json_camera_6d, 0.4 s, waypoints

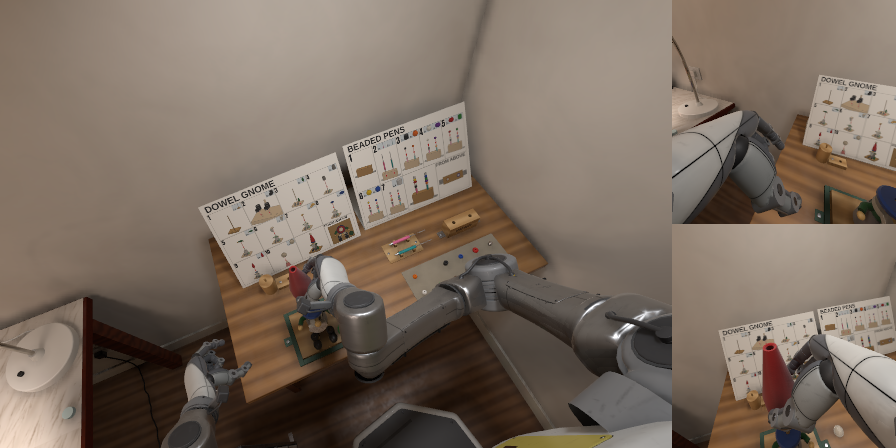R -73 132 735, -56 38 74, 13 -84 53, 30, tips 13 17 134, 16 78 135, 7 49 68, -11 46 60. L -236 297 762, 41 -6 91, 84 42 -35, 46, tips 12 -8 134, 17 -93 135, 7 -47 80, -11 -44 71. Camera 983, -9 -53 -84
{"right": {"position": [-0.073, 0.132, 0.735], "rotation": [-0.818, -0.389, -0.424, 0.127, -0.841, 0.527], "gripper": 0.030, "thumb": [0.013, 0.017, 0.134], "index": [0.016, 0.078, 0.135], "middle": [0.007, 0.049, 0.068], "ring": [-0.011, 0.046, 0.060]}, "left": {"position": [-0.236, 0.297, 0.762], "rotation": [0.356, -0.908, -0.222, 0.839, 0.415, -0.353], "gripper": 0.046, "thumb": [0.012, -0.008, 0.134], "index": [0.017, -0.093, 0.135], "middle": [0.007, -0.047, 0.080], "ring": [-0.011, -0.044, 0.071]}}

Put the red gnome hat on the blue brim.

{"right": {"position": [-0.068, 0.167, 0.792], "rotation": [-0.816, -0.391, -0.426, 0.127, -0.840, 0.528], "gripper": 0.015, "thumb": [0.012, 0.029, 0.132], "index": [0.017, 0.067, 0.133], "middle": [0.007, 0.048, 0.068], "ring": [-0.011, 0.046, 0.061]}, "left": {"position": [-0.235, 0.297, 0.762], "rotation": [0.357, -0.907, -0.223, 0.838, 0.416, -0.352], "gripper": 0.046, "thumb": [0.012, -0.008, 0.134], "index": [0.017, -0.093, 0.135], "middle": [0.007, -0.047, 0.079], "ring": [-0.011, -0.044, 0.071]}}
